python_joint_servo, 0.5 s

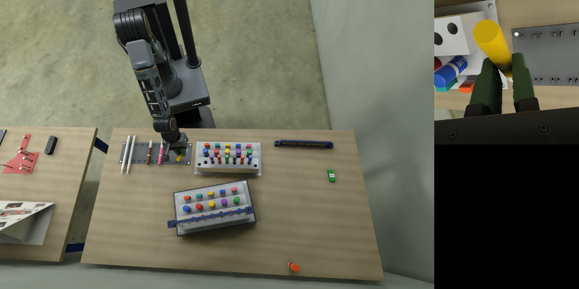R joints 3 15 133 24 15 -10, 441 -2 999, 31 9 -95, -25 -95 -17, 15. Torso joints 590. Base. Camera 834 122 1934, -38 4 -92, 26 96 -6
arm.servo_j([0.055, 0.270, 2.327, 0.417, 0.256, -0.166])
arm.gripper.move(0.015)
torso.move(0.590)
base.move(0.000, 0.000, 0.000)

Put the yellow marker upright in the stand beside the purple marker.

arm.servo_j([-0.117, 0.167, 2.430, 0.801, -0.152, -0.441])
arm.gripper.move(0.001)
